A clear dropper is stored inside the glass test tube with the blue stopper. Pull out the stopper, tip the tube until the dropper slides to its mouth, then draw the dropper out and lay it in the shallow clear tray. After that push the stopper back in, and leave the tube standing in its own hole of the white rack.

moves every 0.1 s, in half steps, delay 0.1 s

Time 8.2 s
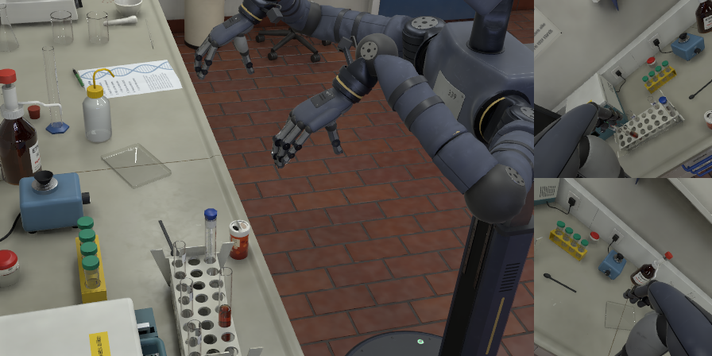C534 R479704655500600500404500474096t515488623i521606624m504606625r487607622l472604602e529698725 L522690549500600500596500526096t515512623i521394624m504394625r487393622l472396602e593674498

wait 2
Li501500500r500511501l500502501
Li502500500m501500500r500542494l502524507
Li502500500m502500500r502563467l506554496
Lr503550448l507561468
Ll505538455
Ll501511465
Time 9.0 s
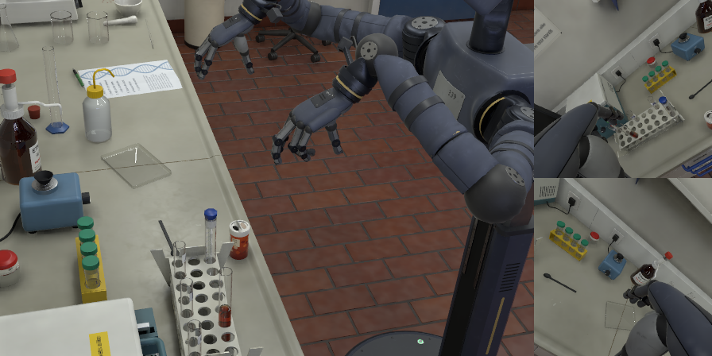C534 R479704655500600500404500474096t515488623i521606624m504606625r487607622l472604602e529698725 L522690549500600500596500526096t515512623i523395624m506394625r489457590l477451597e593674498

Ll500500486
Lr500499495l501500495
Ll501499497
Ri501500500r500489501l500498501 Lr500500498l501500499
Ri502500500m501500500r500458494l502476507 Lr500500499l500499499
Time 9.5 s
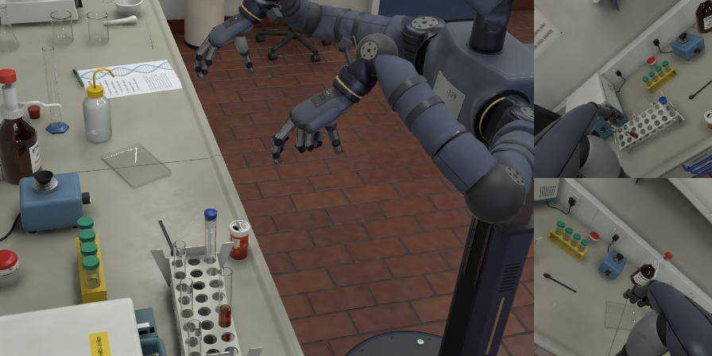C534 R479704655500600500404500474096t515488623i521606624m504606625r487607622l472604602e529698725 L522690549500600500596500526096t515512623i523394624m506394625r490460567l479462561e593674498

Ri502500500m502500500r502437467l506446496
Rm502500500r503450448l507439468
Rl505462455
Rl501489465
Rl500500486
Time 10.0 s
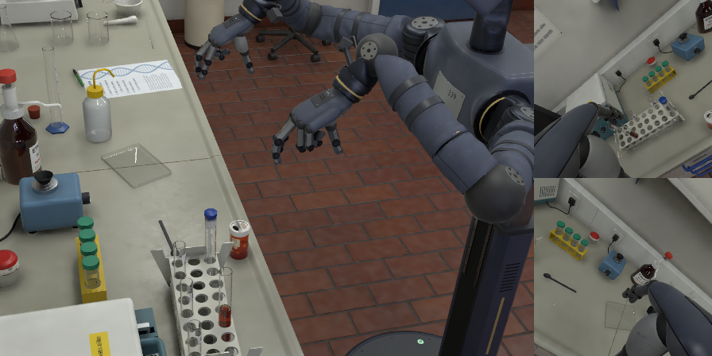C534 R479704655500600500404500474096t515488623i523606624m506606625r490540575l479538576e529698725 L522690549500600500596500526096t515512623i523394624m506394625r490460566l479461560e593674498

Rt500501500i500498501m500499500r500501495l500501494 Lt500499500i501502501m500501500
R500504481500498500500t500509501i500488501m500491500 L493512500508496507500t500491501i500512501m500509500
R499508451500494500500t500511501i500486501m500488500 L481532500522488518500t500488501i500514501m500512500
R499514423500490500500t500514501i501489500m500488500 L472548500533482527500t500486501i500511500m500512500
R498518406500490500500t500512500i501490500m500488500 L467556497537480531500t500489500i500510499m500512500
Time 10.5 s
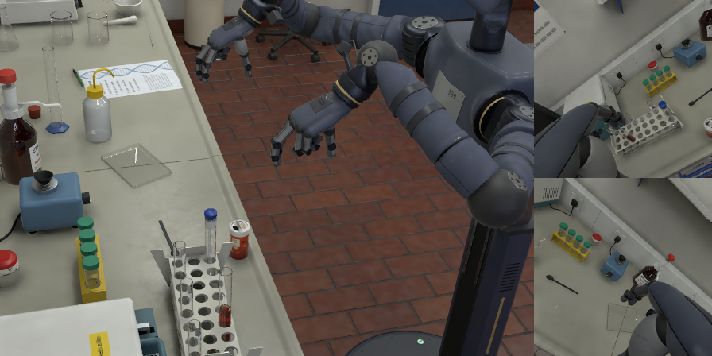C534 R479705651500600500404500471086t515496624i523594626m506598625r490540566l478539560e527699721 L519693550494600507595504530085t515504624i523406626m506402625r490460566l479461560e595678496

R497518400500488500500t500513500i500490500m500488500 L466560498538478534500t500489500i500511500m500512500
R497518403500488500500t500504500i500499500m500498500 L466562503538478534500t500488500i500511500m500512500
R499518404499488502500t501515499i499494499m500494499r500500498l501501498 L466562506538478534500t500495500i500505500m500505500
R497518403499488502500t500503500i500498500m500498500r500500499l500501500 L466562506538478534500t500496500i500503500m500505500
R497518403499488502500t501513499i500492500m500492499r500500498l500501499e483504423 L466562506539478532500t500501500m500501500
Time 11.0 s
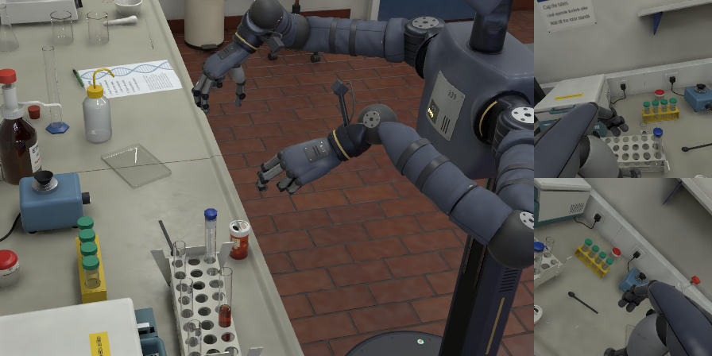C534 R478710624501600500408501461059t515511624i524584626m506586625r490540566l479539559e519699702 L508709551460584536583517553052t515487624i523421625m506419625r490460566l479461560e605693492

R498518401500488500500t499496500i501500500m500498500r500500501l500500501e487504420 L466562503541478533500t500491499i500505499m500505499r500500498l500500498
R498518401500488500500i500501500e491504420 L466564506540478535500t500498500i501500500m500501500r499500500l500500499e503570511
R497518403499488502500 L468566507538478534500t500492499i500504500m500505499r500500499
R497518403499488502500t500497500 L470566508536478533500t500502500i500498500m500499500r500500501l500500501
R497518403499488502500 L473570510536478533500i500498500
